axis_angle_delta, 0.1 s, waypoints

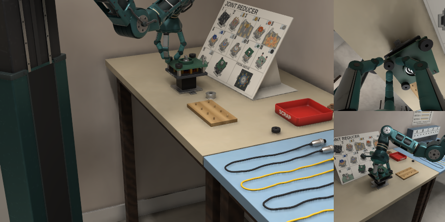R 93 485 965, 0 0 -100, 97 -23 0, 33, tips 0 -25 152, 22 13 152, -22 12 152. Base. Camera 953 -1066 1477, -46 81 -38, 88 48 -3

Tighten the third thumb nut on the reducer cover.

position: 0.0 -0.1 0.0; rotation: -0.12 0.04 -0.99 0.5; gripper: 2.1; thumb: 0.0 0.7 0.0; index: -0.6 -0.3 0.0; middle: 0.6 -0.4 0.0
base: 0.0 0.0 0.0
